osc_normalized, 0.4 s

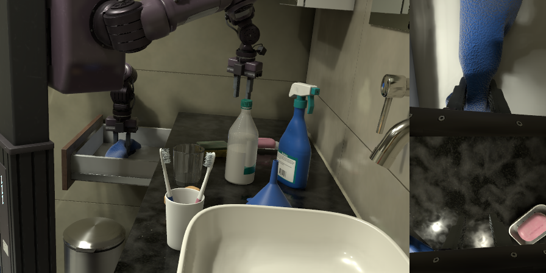R 598 -78 290, 6 6 -100, 25 -97 -5, 36. L 320 244 39, 2 0 -100, 76 -65 1, 31. Base. Camera -473 -1199 604, 61 74 -29, 78 -62 7

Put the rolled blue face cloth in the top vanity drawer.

[0.000, 0.003, 0.000, 0.000, 0.000, 0.000, 0.34, 0.001, 0.002, -0.001, 0.000, 0.000, 0.000, -0.10, -0.001, 0.000, 0.001]
